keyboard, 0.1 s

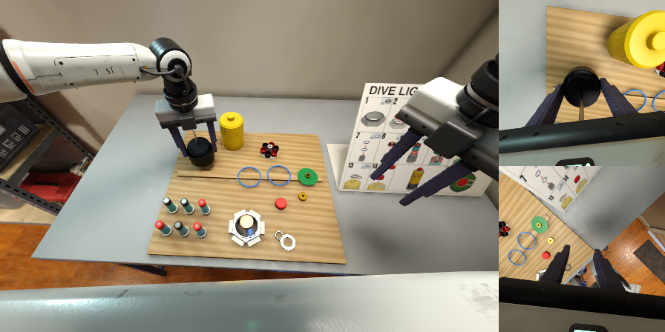R 256 298 168, 0 100 0, 53 0 -85, 49. L -147 437 367, 0 100 1, 98 0 22, 75. Base. Head -2 55. Camera 1323, 0 82 57, 100 0 0

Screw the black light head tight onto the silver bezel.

L> d12 r5 s18 q3 x12
